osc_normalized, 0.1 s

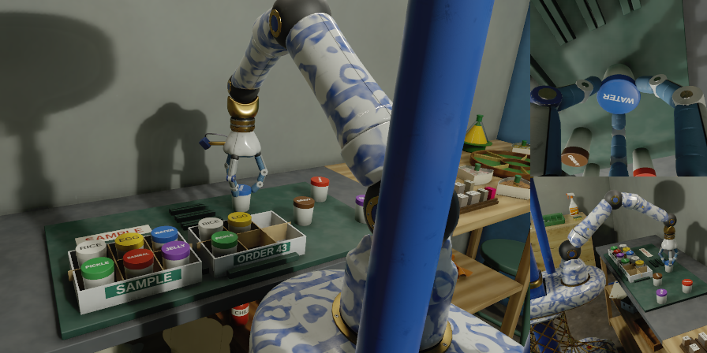R 607 -46 76, 0 0 -100, 62 -78 0, 46, tips 0 -30 147, 27 15 147, -27 16 147. Base. Camera -250 398 453, 81 -48 -34, -50 -87 4

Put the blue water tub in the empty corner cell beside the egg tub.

[-0.012, 0.004, 0.075, 0.000, 0.001, 0.028, 0.57, 0.000, 0.000, 0.000, 0.000, 0.000, 0.000, 0.000, 0.000, 0.000, 0.000, 0.000, 0.000]
